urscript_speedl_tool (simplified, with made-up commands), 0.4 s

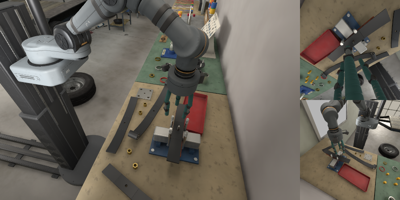R 114 469 449, 1 99 13, -21 13 -97, 63. Base. Camera 669, 1 68 73, 100 -2 0

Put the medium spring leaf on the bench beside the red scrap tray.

speedl(in_tool([0.047, 0.021, 0.064, 0.00, 0.00, 0.00]), a=5)
rq_move(129)
set_base([0.000, 0.000, 0.000])
